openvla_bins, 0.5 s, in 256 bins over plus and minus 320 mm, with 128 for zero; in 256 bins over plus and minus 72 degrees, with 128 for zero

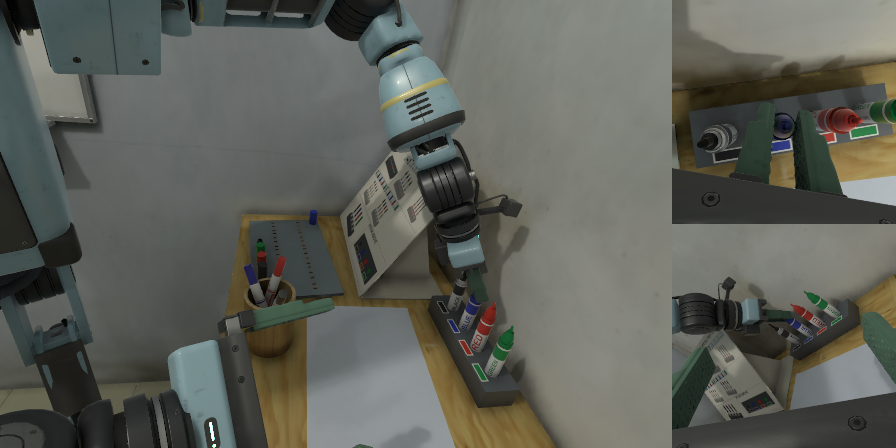R 0 130 299, 83 -9 55, 27 93 -26, 110. L 250 116 618, 40 84 36, -21 47 -86, 16. Base. Camera 503, 11 -87 -49

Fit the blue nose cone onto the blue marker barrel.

128 128 128 128 128 128 255 129 123 125 128 128 128 0 128 128 128
